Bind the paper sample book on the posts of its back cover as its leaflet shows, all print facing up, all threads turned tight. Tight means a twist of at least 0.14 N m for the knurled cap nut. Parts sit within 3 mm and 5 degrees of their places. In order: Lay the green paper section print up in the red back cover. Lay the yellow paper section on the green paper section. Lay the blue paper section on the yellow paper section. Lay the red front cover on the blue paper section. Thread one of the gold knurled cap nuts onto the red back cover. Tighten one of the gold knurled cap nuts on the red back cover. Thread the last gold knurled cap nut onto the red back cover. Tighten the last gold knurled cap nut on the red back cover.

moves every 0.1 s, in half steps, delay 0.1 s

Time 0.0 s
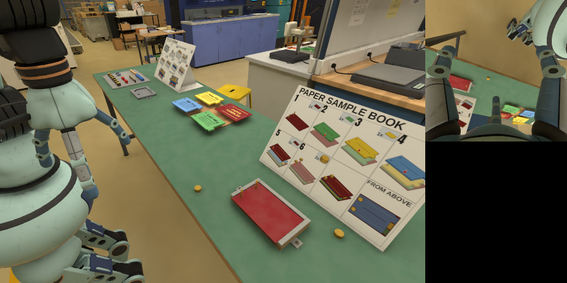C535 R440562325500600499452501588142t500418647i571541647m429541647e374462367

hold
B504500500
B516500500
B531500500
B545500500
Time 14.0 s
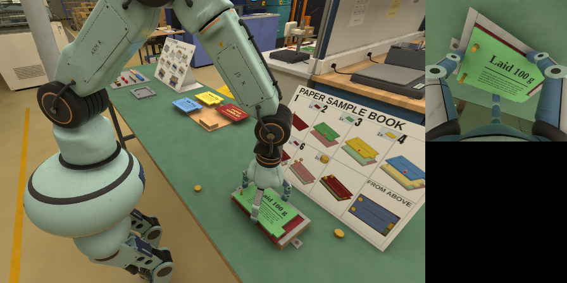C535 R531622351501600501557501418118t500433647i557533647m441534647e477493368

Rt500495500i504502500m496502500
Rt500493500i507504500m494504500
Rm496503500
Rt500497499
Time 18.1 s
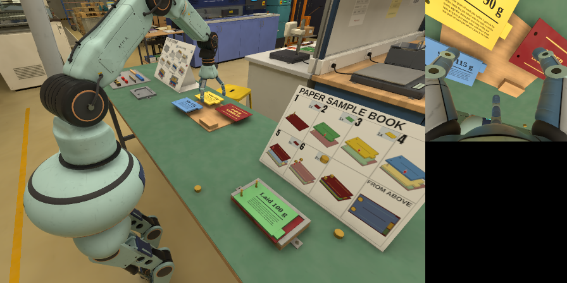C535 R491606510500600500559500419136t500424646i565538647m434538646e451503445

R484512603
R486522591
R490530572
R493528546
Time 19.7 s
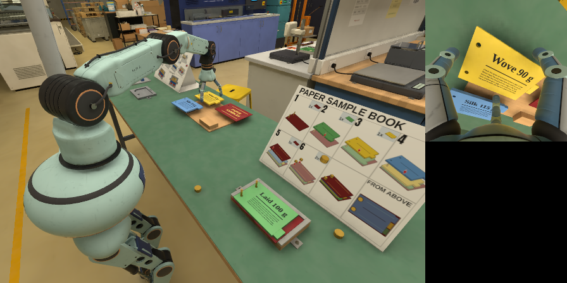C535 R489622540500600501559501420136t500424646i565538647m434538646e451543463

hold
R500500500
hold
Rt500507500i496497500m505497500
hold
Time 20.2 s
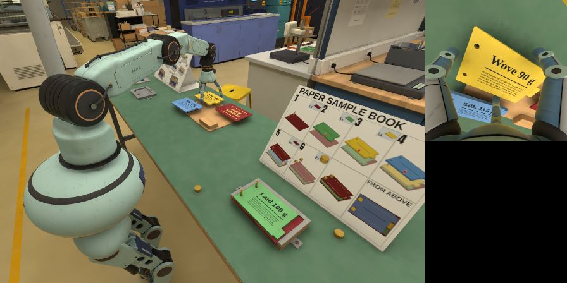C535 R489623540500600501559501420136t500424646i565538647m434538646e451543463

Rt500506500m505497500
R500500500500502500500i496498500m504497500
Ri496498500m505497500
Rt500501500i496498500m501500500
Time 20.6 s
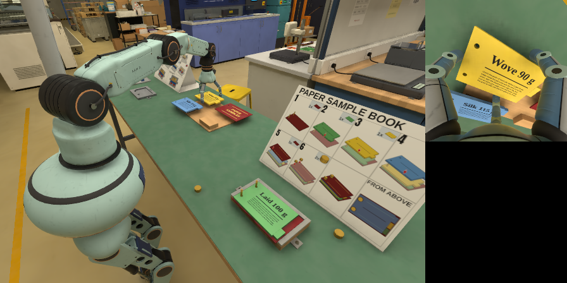C535 R489623540500600501559501419123t500431646i561535647m440535646e451543463

Rt500503500i496498500
Rt500504500i501500500
Rt500501501i497498501m506496501
Rt500504501i492495501m512493501
Rt500507501i486492501m516490501
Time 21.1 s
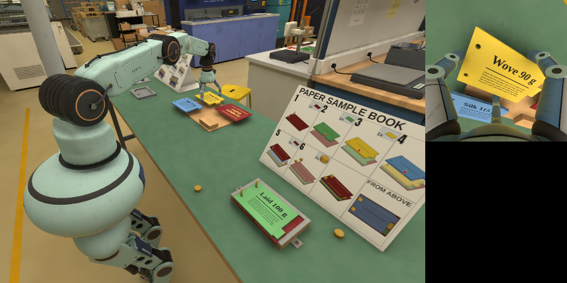C535 R489623540500600501559501419119t500433647i559533647m441534646e451543463

Rt500508501i487494501m514493501
R500498500
R500488500
R500476500
R500470500
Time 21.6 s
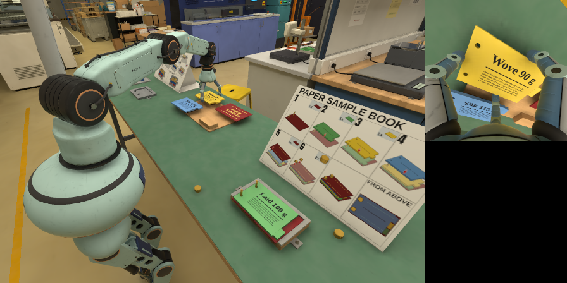C535 R489621540500600501559501419116t500434647i558532647m442532646e451543463

R500470500
R500480500
Ri487496502
hold
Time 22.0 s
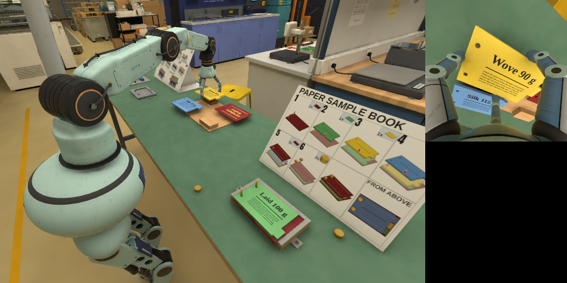C535 R489616540500600501559501419116t500434647i558532647m442532646e450540463

hold
R501492482
R502482463
R504468434i486496501m514495502
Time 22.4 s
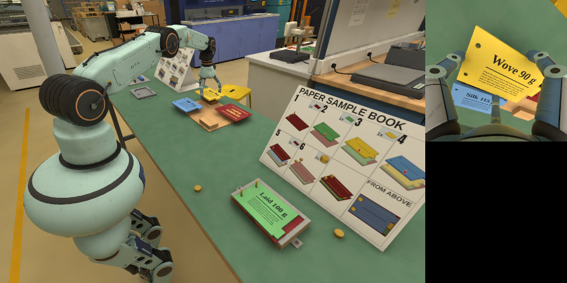C535 R489615537500600501559501419116t500434647i558532647m442532646e451536462

R504462411
R504462397
R504470393
R507482392
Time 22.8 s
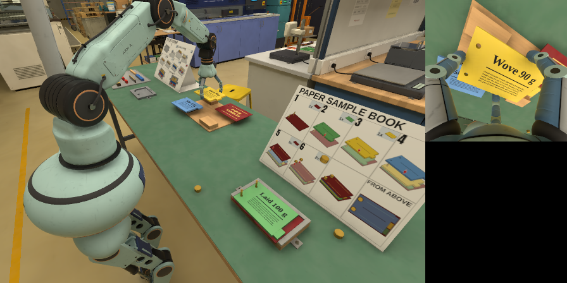C535 R490608518500600502559502419116t500435647i557533647m442533647e451511451

R510490387m516494501
R512498388
R512500392
R513500389
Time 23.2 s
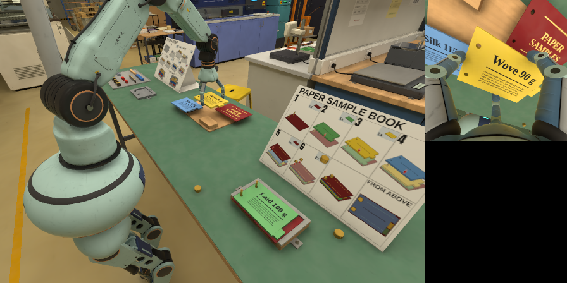C535 R492607494500600502559502419116t500435647i557533647m442533647e451495437

R514498391
R516498392
R517498391
R520500390500502500500
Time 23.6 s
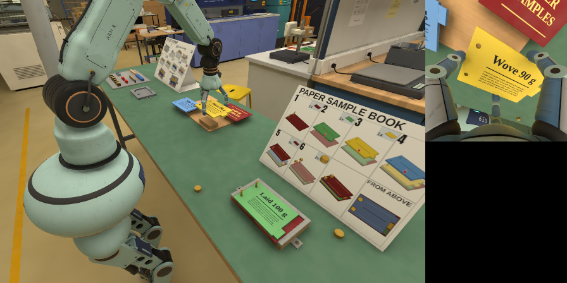C535 R495606470500600502559502419116t500435647i557533647m442533647e452485424

R521500391
R524500390
R524498394
R525498393
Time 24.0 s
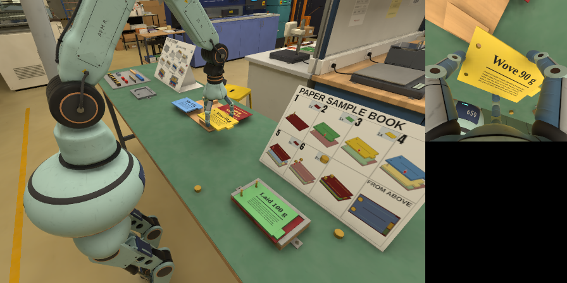C535 R499606446500600503558502419116t500435647i557533647m442533647e453480412

R526500391
R528500392
R529500393
R532500392
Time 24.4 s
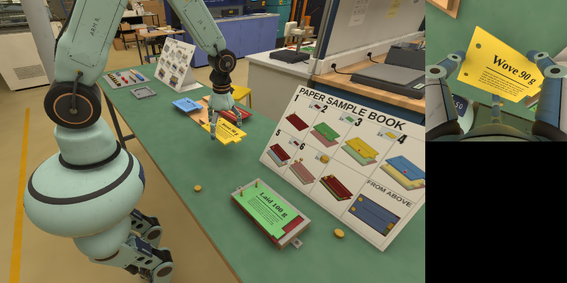C535 R505606422499600503558503419116t500435647i557533647m442533647e454477402

R534500393t500505500m516495501
R535500396
R535500396
R537500395
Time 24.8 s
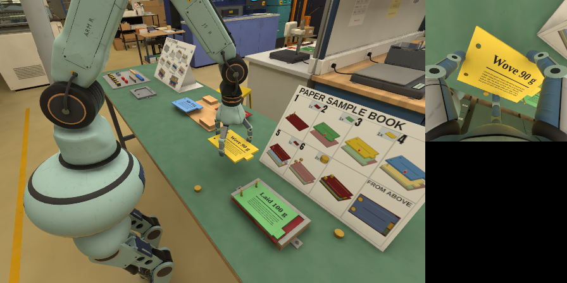C535 R512607399499600503558503419116t500435647i557533647m443533647e457477392

R538500393
R538502398
R541502397
R542506400500500500500
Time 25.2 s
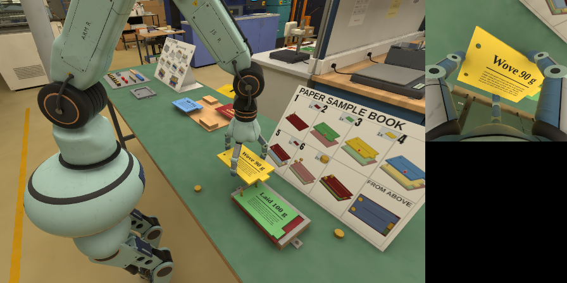C535 R519607376499600502558503419116t500435647i557533647m443533647e462479383

R542510400
R539518409
R532522426
R522524453
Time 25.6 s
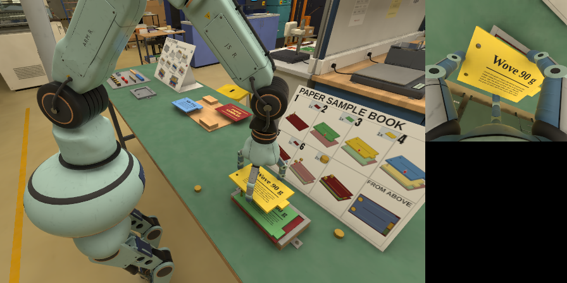C535 R528610356498600503558503419116t500435647i557533647m443533647e469485373

R510520478
R505512491i485496501
hold
R500500500
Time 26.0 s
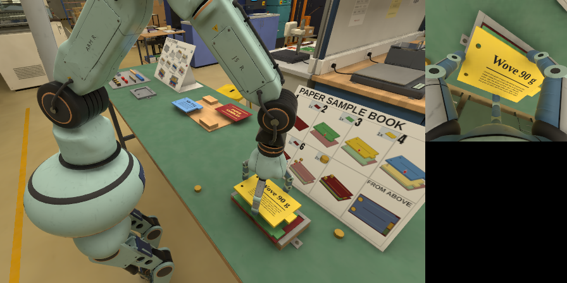C535 R530613351499600503558503419116t500435647i557533647m443533647e473489369

hold
hold
R499506502498502499500
R500512504496502498500
R501514503
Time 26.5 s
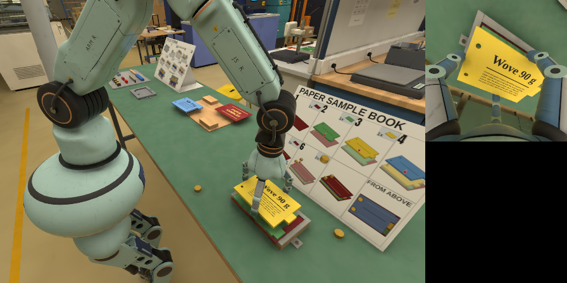C535 R530614351499600502558502418116t500435647i557533647m443533647e473489369

R500514500
hold
hold
hold
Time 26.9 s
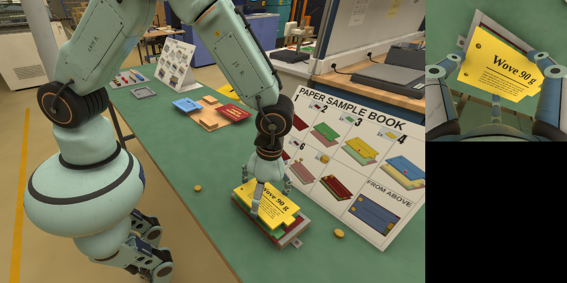C535 R530616351500600501558501418116t500435647i557533647m443533647e474490369

hold
R500502500
R500506500t500504501i485497501m515495501
R500506500
R500506500
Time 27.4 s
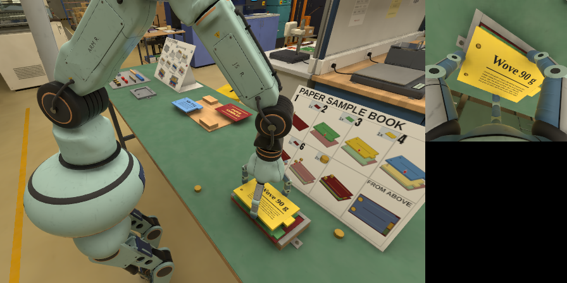C535 R530617351500600501558501418116t500435647i557533647m442533647e474491369

hold
hold
hold
R500506500
R500514500m516496501
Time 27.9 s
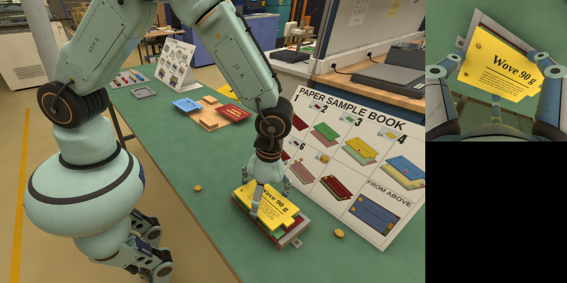C535 R530618351500600501558501418116t500435647i557533647m442533647e475491369

R502516501
R500512500
R499506502
R500502500
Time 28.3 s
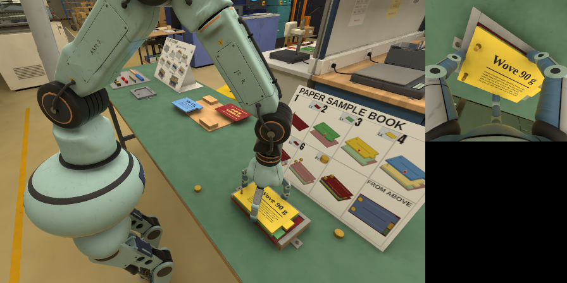C535 R530621351500600501558501418116t500435647i557533647m443534647e476493368

R500500500
hold
Rt500503500i489498501m512496501
Rt500501500i496499500m504499500
Rt500499500i501501500m499501500
Rt500497500i503502500m497502500
Rt500495500i504502500m496502500
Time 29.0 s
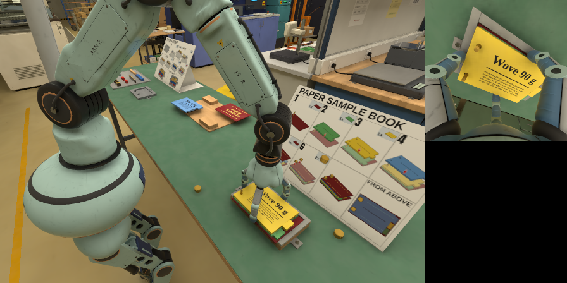C535 R530621351500600501558501418118t500434647i558534647m441534646e477493368

Rt500491500i508504500m493504500
Ri505503500m495503500
hold
Rt500499499
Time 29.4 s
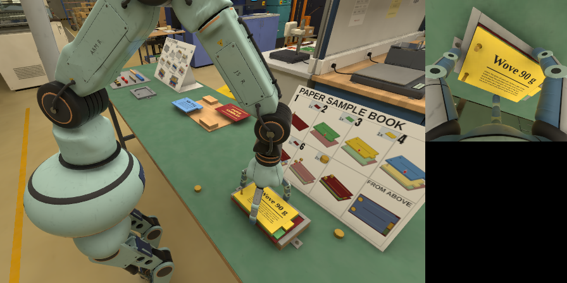C535 R530621351500600501558501418135t500425647i566538647m435538646e476493368

hold
R500500500499498502500
hold
R500500500500500500500
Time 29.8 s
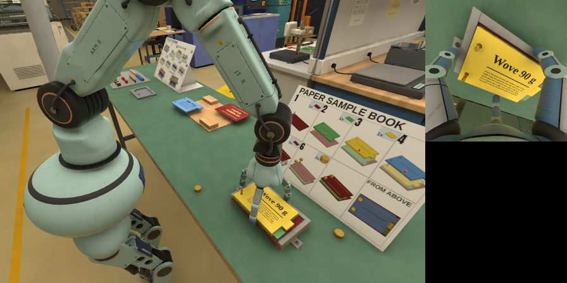C535 R530621351499600501558501419136t500425646i566538647m434538646e477493369

hold
R500500500
R500498500
R502484501
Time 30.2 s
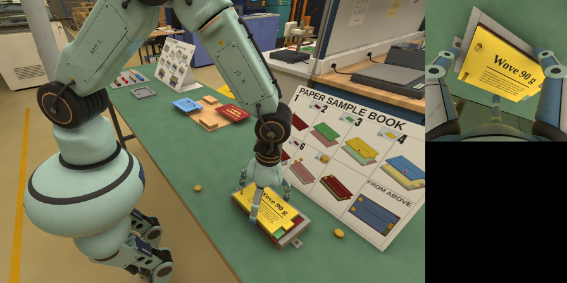C535 R530621351499600501558501419136t500425646i566538647m434538646e477493369

R499464506
R488446525
R476438551
R466452575
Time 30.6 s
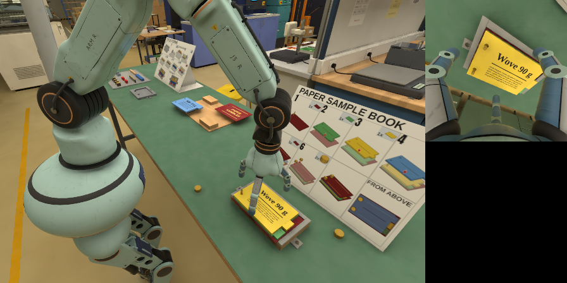C535 R529614353500600501558501419136t500425646i566538647m434538646e472488371

R459472591500498500500
R457486599
R458494598
R455498598
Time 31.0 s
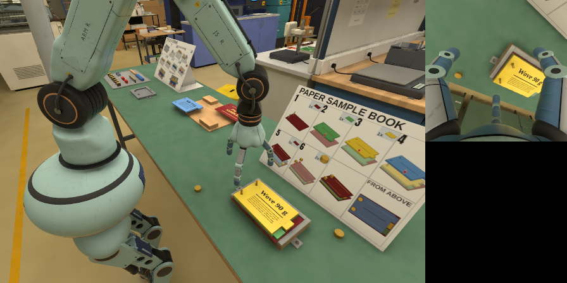C535 R520607375500600500559500419136t500424646i566538647m434538646e463480380

R455498598501498503500
R455500598
R456500597502498501500
R458500598
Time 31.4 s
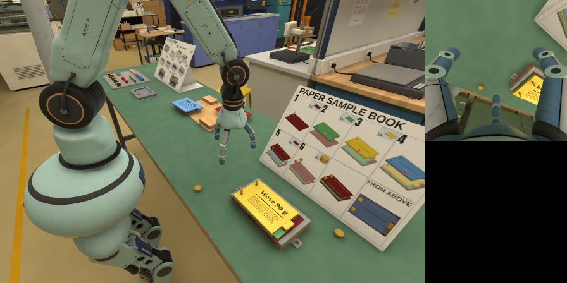C535 R510606396500600500560500420136t500424646i566538647m434538646e457476390

R457500599
R455500598
R457500599502498501500
R457500599
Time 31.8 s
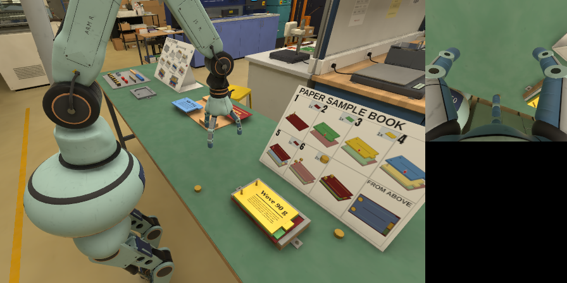C535 R501606418500600500560500420136t500424646i566538647m434538646e452475398

R457500599
R455500598502498501500
R455500598
R458500598
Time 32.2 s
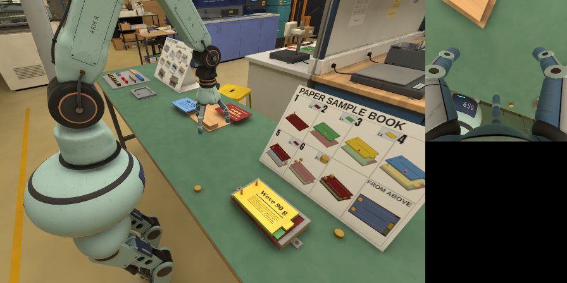C535 R491606440500600500561500421136t500424646i566538647m434538646e448475407

R457502599
R457502599502498501500
R456500601
R457500599
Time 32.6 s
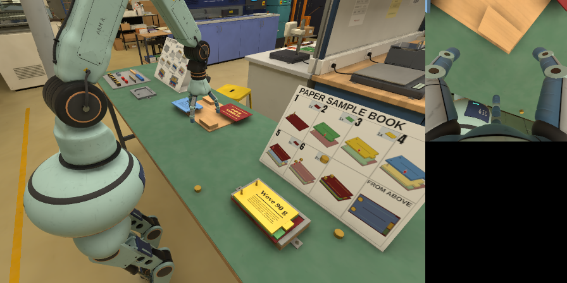C535 R482606461500600500562500421136t500424646i566538647m434538646e445478417

R458500598
R456500601502498501500
R455500598
R454502600502498501500
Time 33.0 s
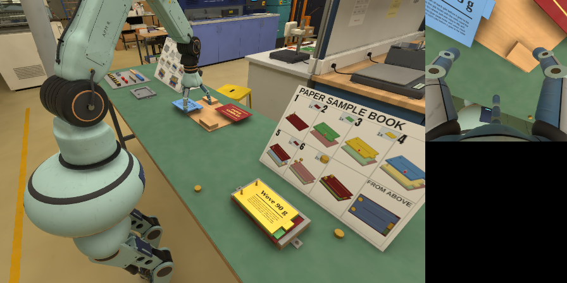C535 R472606483500600500563500422136t500424646i566538647m434538646e442482428

R457504599
R458506598
R457510595503498499500
R464520583
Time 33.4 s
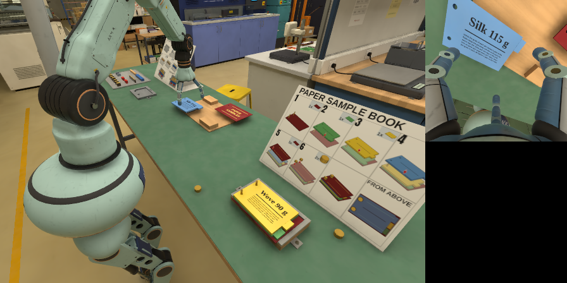C535 R464607502500600500563500422136t500424646i566538647m434538646e439490440

R471530564
R482530540
R491524520
R499514506
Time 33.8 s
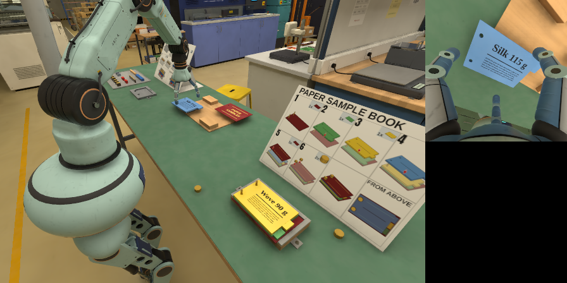C535 R458613517500600501564500423136t500424646i566538647m434538646e436499449

R499504502
R500500500
hold
hold
R504510502
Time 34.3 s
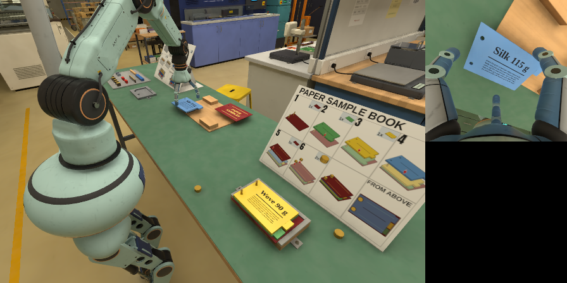C535 R457614518500600501564501423136t500424646i566538647m434538646e436500450

R504522505
R504532505
R504536502
R504530502
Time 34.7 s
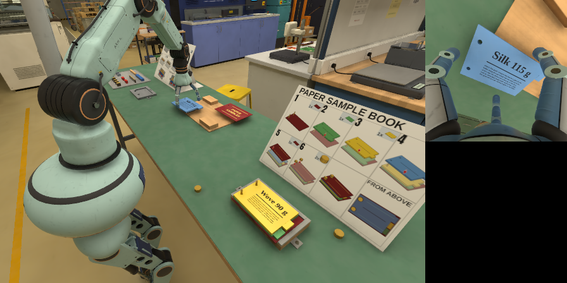C535 R458619518500600501564501423136t500424646i566538647m434538646e437503452

R502520501
R500508500
hold
hold
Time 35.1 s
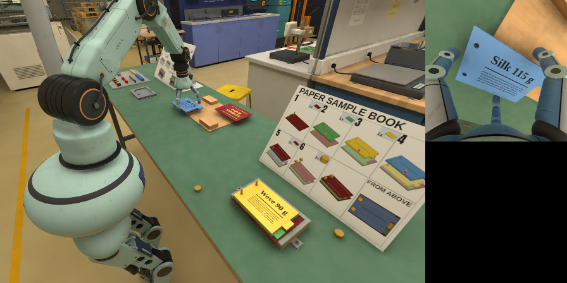C535 R459623518500600501564501423136t500424646i566538647m434538646e438505454

Rt500505500i496498500m504497500
hold
Rt500505500m504497500
Ri497498499m504497500
Ri497498499m504498500
Rt500502500i497498500m504498500
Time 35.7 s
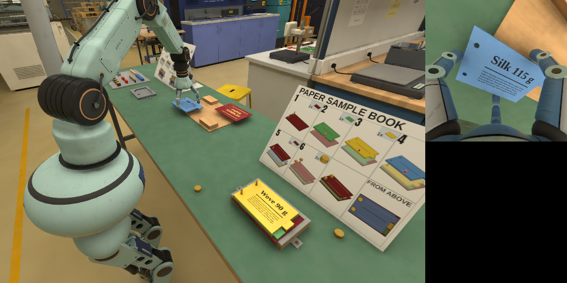C535 R458623518500600501564501423122t500430646i560535646m440534647e438505454

Rt500503500i495497500m500501500
Rt500502500
Rt500502501i495497501m505497501
Rt500505502i492496502m512493502
R500498500t500508502i488494502m517490502
R500490500t500508501m515492501
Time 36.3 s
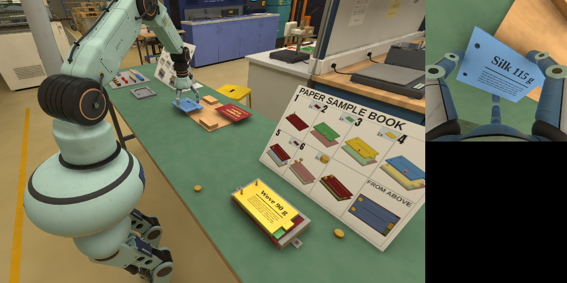C535 R458623518500600501564501423119t500432647i558533647m441534647e438505454

R500478500
R500470500i487495501
R500468500
R500480500
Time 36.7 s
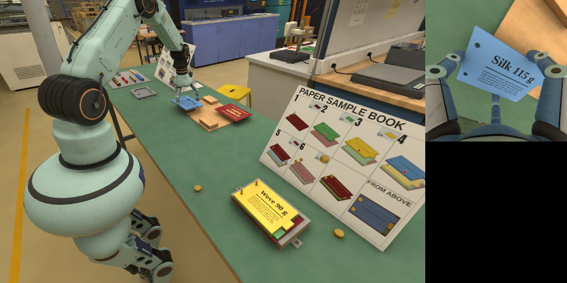C535 R459619518500600501564501423117t500433647i558532647m442532647e437503452

hold
hold
R506492485
R515482465
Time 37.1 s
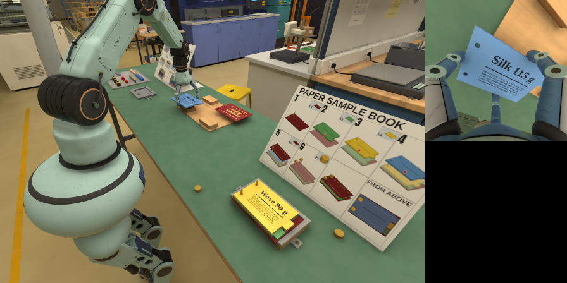C535 R458616518500600501564501423117t500433647i558532647m442532647e437502451

R527470439
R536460419500502500500
R541462409i486496501
R542472402
